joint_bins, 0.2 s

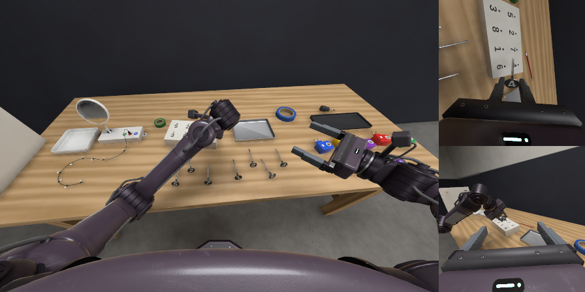R joints -29 33 51 137 -59 24 -125, 407 -246 265, 67 74 -7, 74 -67 5, 110. L joints 39 7 -46 104 -5 -105 -53, 569 18 157, 62 16 -77, 78 -24 58, 31. Torso joints 664. Camera 130 -2 570, 63 0 -78, 0 -100 0

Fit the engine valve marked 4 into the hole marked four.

128 128 128 128 128 128 128 255 133 113 146 109 142 124 137 0 128
